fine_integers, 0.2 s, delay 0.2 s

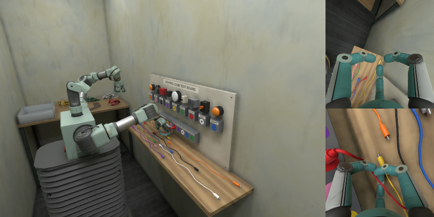R 604 -72 18, 31 -50 -81, -42 69 -59, 5, tips 0 -17 133, -3 -4 128, -7 7 133. L 436 482 286, 29 51 -81, 40 71 58, 21, tips 0 19 133, 16 -9 133, -16 -9 133. Base. Camera -1 -1140 640, 44 84 -31, 88 -48 -4
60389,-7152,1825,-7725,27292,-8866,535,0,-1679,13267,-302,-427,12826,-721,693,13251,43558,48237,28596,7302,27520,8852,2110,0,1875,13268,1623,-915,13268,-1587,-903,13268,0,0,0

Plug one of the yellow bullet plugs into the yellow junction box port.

60549,-7419,545,-7752,27295,-8819,0,0,-1454,13107,-102,-27,13126,-737,394,13161,43569,48260,28575,7300,27525,8847,2149,0,1891,13280,1651,-922,13283,-1615,-910,13283,13,15,3
